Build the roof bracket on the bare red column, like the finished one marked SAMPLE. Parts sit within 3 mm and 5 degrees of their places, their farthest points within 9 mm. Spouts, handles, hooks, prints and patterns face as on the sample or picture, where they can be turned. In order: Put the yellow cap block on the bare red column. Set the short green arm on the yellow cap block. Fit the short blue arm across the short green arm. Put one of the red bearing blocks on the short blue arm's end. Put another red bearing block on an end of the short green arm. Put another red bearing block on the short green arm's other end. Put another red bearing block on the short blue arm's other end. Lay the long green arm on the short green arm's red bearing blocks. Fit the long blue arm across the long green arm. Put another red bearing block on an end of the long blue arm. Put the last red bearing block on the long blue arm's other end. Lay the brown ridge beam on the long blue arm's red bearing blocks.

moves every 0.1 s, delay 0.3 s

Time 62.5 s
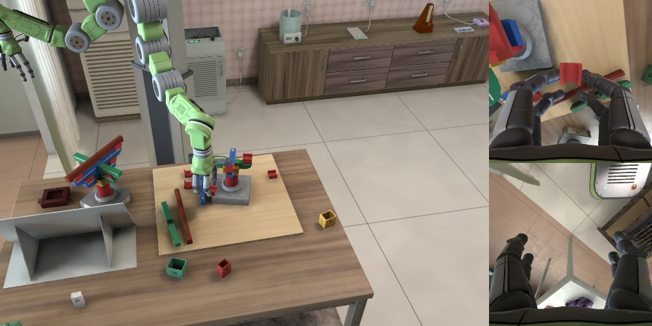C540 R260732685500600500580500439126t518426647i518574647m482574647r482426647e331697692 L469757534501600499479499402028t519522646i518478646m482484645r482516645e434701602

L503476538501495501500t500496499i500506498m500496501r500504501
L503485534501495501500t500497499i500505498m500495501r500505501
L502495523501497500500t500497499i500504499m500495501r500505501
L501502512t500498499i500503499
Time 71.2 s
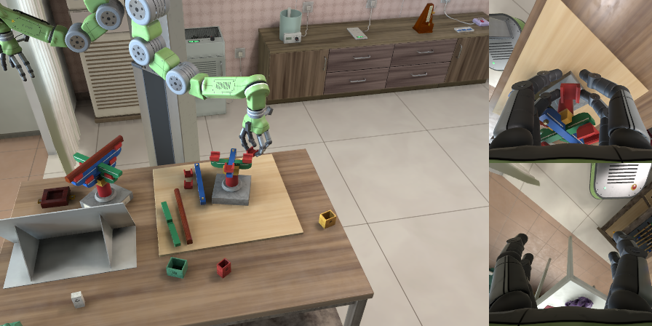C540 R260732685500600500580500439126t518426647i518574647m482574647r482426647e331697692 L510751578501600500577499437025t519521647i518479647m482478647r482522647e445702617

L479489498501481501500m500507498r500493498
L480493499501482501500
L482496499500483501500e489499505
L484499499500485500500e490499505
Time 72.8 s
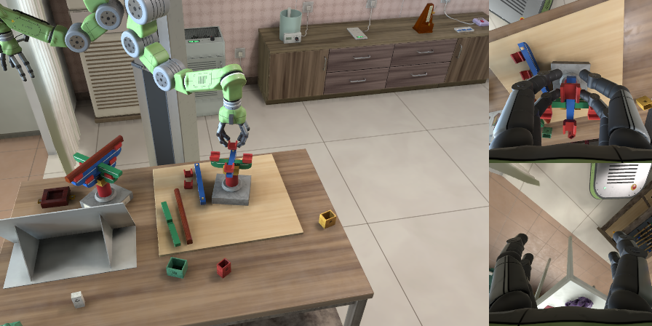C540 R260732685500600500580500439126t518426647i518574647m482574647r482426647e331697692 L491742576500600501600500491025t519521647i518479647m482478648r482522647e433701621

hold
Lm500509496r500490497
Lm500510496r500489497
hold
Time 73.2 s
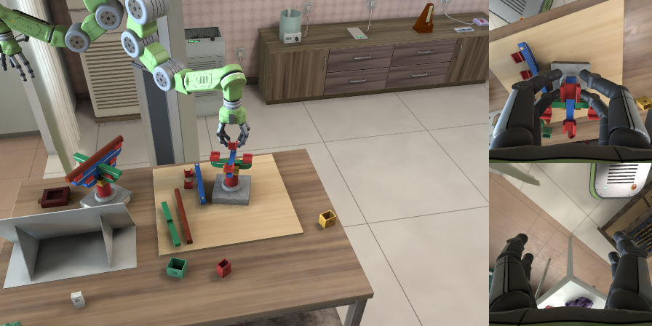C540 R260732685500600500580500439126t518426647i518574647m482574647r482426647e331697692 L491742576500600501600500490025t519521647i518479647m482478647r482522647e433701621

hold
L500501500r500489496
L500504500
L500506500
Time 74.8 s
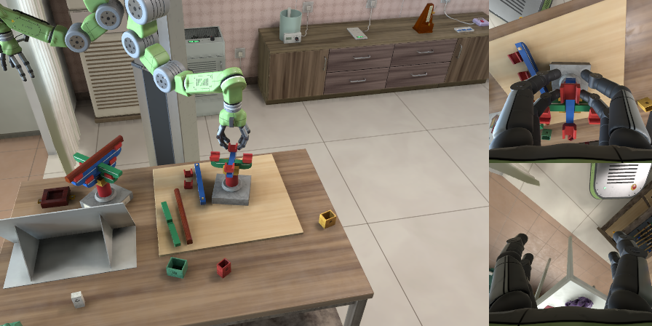C540 R260732685500600500580500439126t518426647i518574647m482574647r482426647e331697692 L491745576500600501600500490032t519524647i518476647m482478646r482522646e433703621

L496474496500499501500m500494501r500506501
L490468489500498501500m500495501r500505501
Re500501500 L480477477500495500500r500503501e497482494
L471492468500493500500e495491492
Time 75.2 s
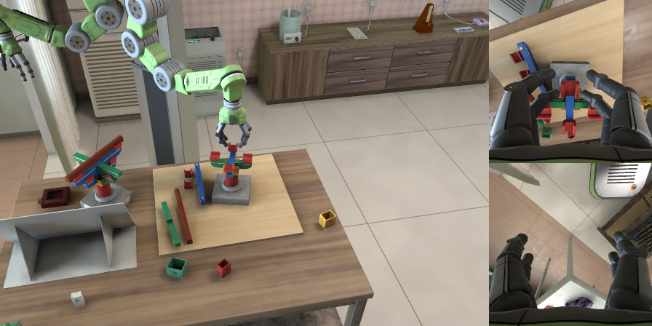C540 R260732685500600500580500439126t518426647i518574647m482574647r482426647e331697692 L491741576500600501600500491046t519531647i518469647m482474645r482526645e434701621

L467503463500492500500
L467509462499492500500
L468512462499492500500
L468514463499492501500
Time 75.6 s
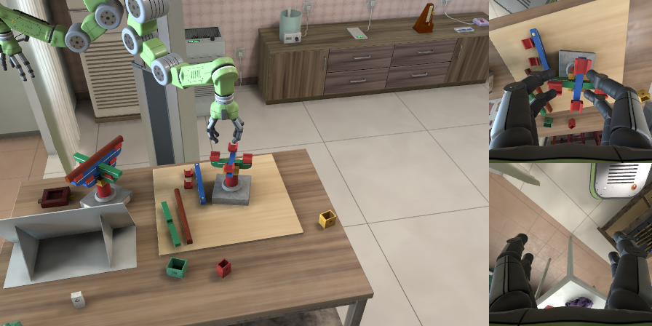C540 R260732685500600500580500439126t518426647i518574647m482574647r482426647e331697692 L483732566500600501600500497047t519531647i518469647m482469646r482531646e433694618

L469518464499492501500
L471523466499492500500
L473528469499493500500
L474532471499494500500
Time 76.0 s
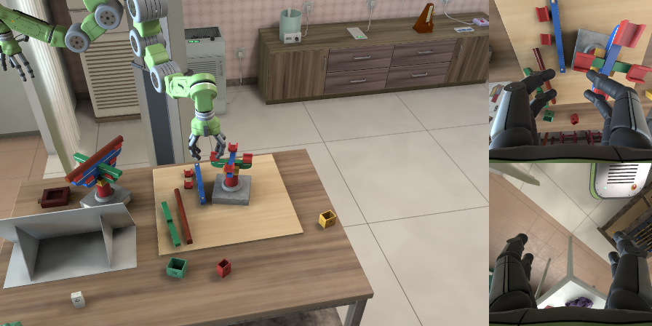C540 R260732685500600500580500439126t518426647i518574647m482574647r482426647e331697692 L468737549500600501600500510047t519531647i518469647m482469646r482531647e431699612

L475534471499494500500
L476535472499494501500
L476535472498494501500
L476534473498493500500
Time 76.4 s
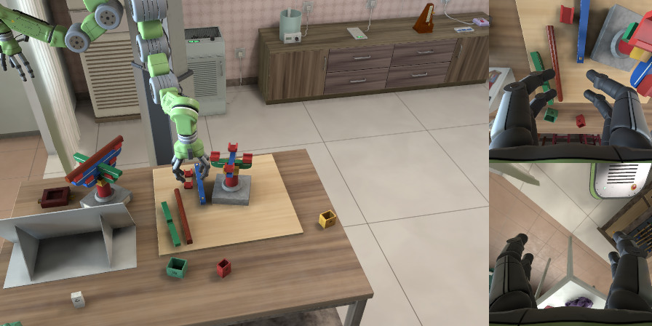C540 R260732685500600500580500439126t518426647i518574647m482574647r482426647e331697692 L456749535501600501598499521047t519531647i518469647m482469646r482531647e430707604

L479530475498494500500
L482526479498495500500
L488518486499497500500
L493510493499498500500
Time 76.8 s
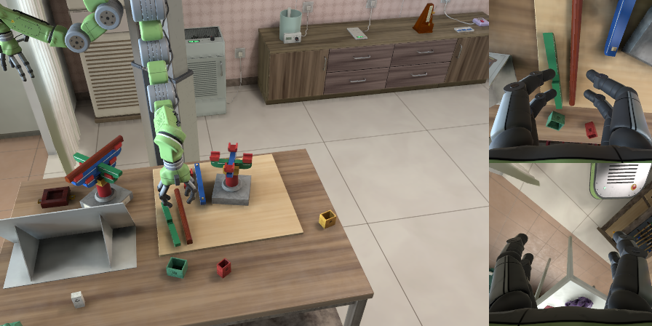C540 R260732685500600500580500439126t518426647i518574647m482574647r482426647e331697692 L445765522500600501595499530047t519531647i518469647m482469646r482531647e427710596

L497505497
hold
L500500500
hold
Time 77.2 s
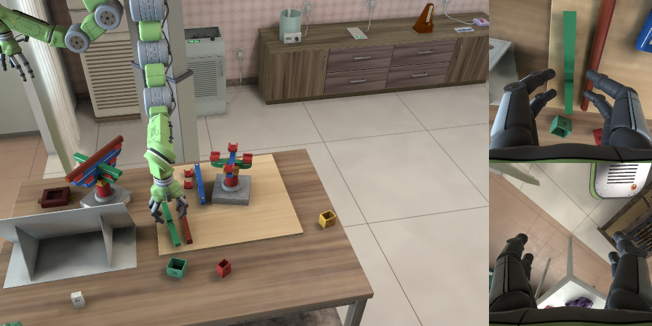C540 R260732685500600500580500439126t518426647i518574647m482574647r482426647e331697692 L438773515501600501594499535047t519531647i518469647m482469646r482531647e426709591

hold
hold
L501506502t500494500i500506500m500505500r500495500
L501512502t500489500i500511500m500511500r500489500
L500515501t500488500i500512500m500512500r500488500
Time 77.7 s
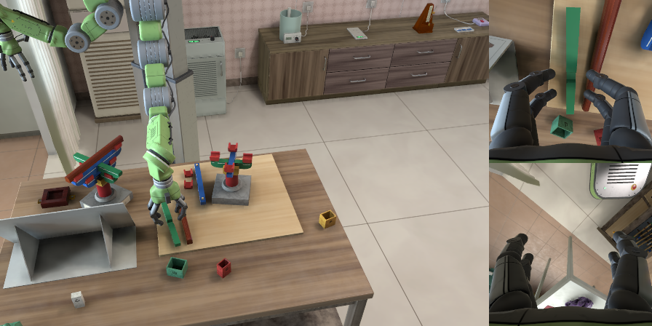C540 R260732685500600500580500439126t518426647i518574647m482574647r482426647e331697692 L438774514501600500594499535047t519531647i518469647m482469646r482531647e426709590

L500514501t500488500i500512500m500512500r500488500
L500511501t500497500i500502500m500502500r500497500
L501507501t500492497i500511496m500511496r500489496
L501502501499500501500t500483493i500524490m500523490r500477490
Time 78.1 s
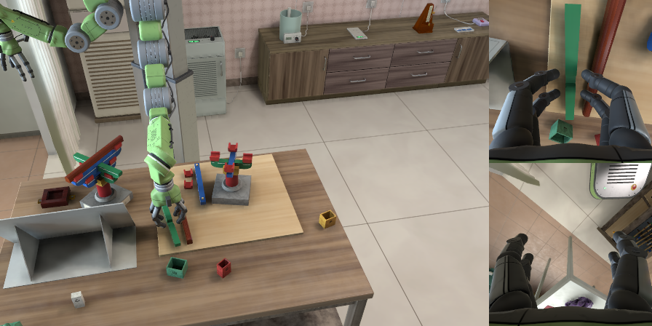C540 R260732685500600500580500439126t518426647i518574647m482574647r482426647e331697692 L438779515501600500594499535028t519522647i518477647m482477646r482523647e426710590

Lt500475488i500534481m500534482r500467482
L500499501500500500500t500476488i500534481m500533482r500467482
L500499501
Li500533482m500531483r500468483
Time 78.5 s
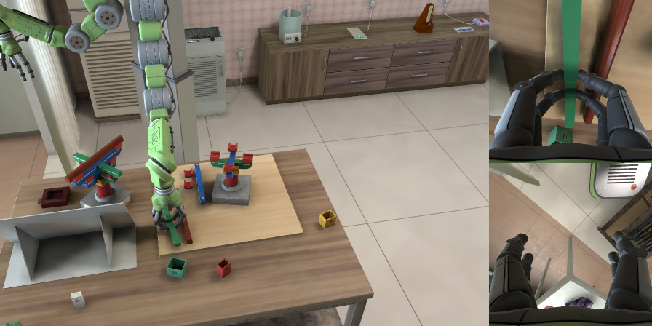C540 R260732685500600500580500439126t518426647i518574647m482574647r482426647e331697692 L438782515500600500594500535014t519515646i518485645m482485645r482515645e426710590

Lr500469483
Lt500478489i500532483m500530484r500470484
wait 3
L501491501
L502482503500499500500
L509472509500495500500
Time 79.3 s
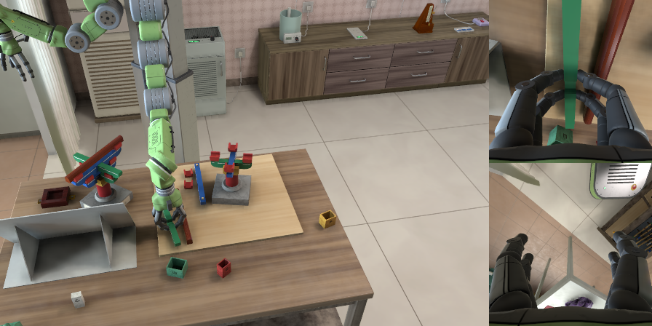C540 R260732685500600500580500439126t518426647i518574647m482574647r482426647e331697692 L438782515500600500594500535013t519514646i518485645m482486645r482514645e426710590

L517465515500490500500
L524461521500485500500i500531484m500529485r500471485
L528461525501482501500
L530461526501481501500
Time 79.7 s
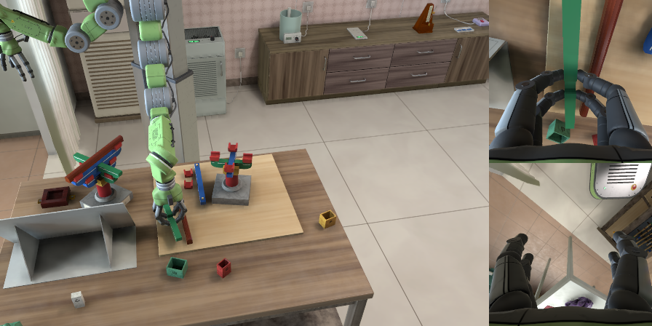C540 R260732685500600500580500439126t518426647i518574647m482574647r482426647e331697692 L440775516500600500592500538013t519514646i518485645m482486645r482514645e426710592

L531461526501481500500
L531462526501481500500
L531462526501481500500
L531464526501481500500
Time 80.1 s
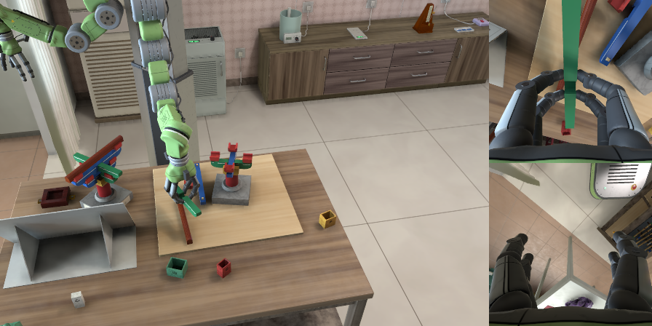C540 R260732685500600500580500439126t518426647i518574647m482574647r482426647e331697692 L452758526499600499580501560013t519514646i518485645m482486645r482514645e430710598

L531468527501481500500
L531475527502481500500
L531483527502481500500
L531490527501481500500
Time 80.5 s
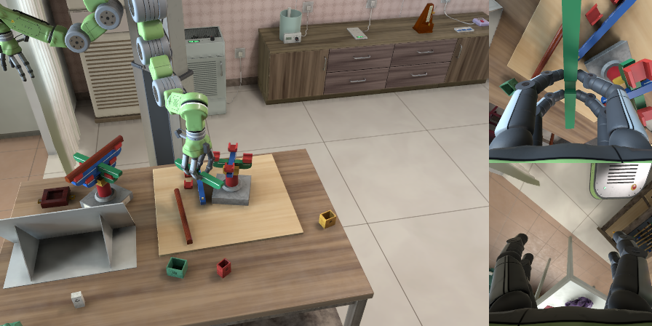C540 R260732685500600500580500439126t518426647i518574647m482574647r482426647e331697692 L465742537499600499560501580013t519514646i518485645m482486645r482514645e434705602

L530496526501481500500
L528500524501483500500
L525502521501485500500
L517503515500489500500
